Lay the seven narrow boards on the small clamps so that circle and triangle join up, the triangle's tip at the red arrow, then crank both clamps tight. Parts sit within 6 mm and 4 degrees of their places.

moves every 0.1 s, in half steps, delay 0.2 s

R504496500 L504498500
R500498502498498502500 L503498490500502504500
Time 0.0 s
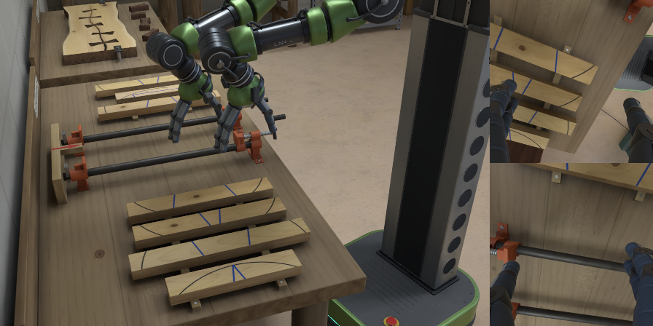C531 R467664562500600500417500444126t500425646i512574647m488574647e520578597 L499653530500600500583500556126t500575645i512426647m488426647e566573532

R492498506494494504500 L497500476501504510500
R477500513485488509500 L491504445503506520500
R461500520477482515500 L485508413504512530500
R452498529473476520500 L485508385504516540500
R448496539471470522500 L490506367501520544500
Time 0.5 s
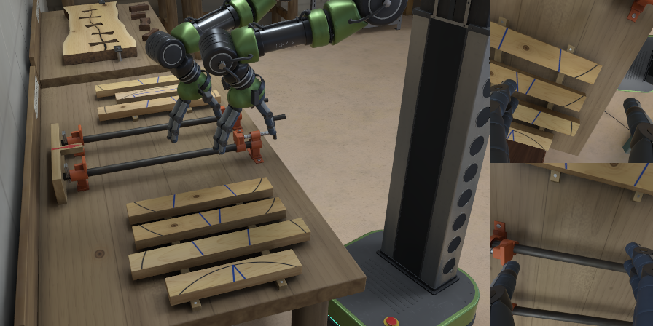C531 R465664563498600496419496441126t500425646i512574647m488574647e522580600 L497654525494600501584504554126t500575645i512426647m488426647e569575530

R451492547472466524500 L499502358497524546500
R457490553474464526500 L511500354493526546500
R464486562478462527500 L523498355489528543500
R470486568482460527500 L535496354487530541500
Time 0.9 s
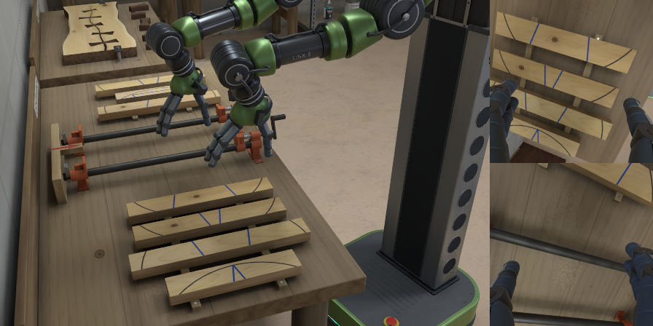C531 R456664568489597479431477432126t500425646i512574647m488574647e526587609 L495655505472596504586524544126t500575645i512426647m488426647e577581521

R477484575486458527500 L549494357484532537500
R485484581490458525500 L561494359480532533500
R495484586494456526500 L574494366476534529500
R504486592499456524500 L584492373474534524500
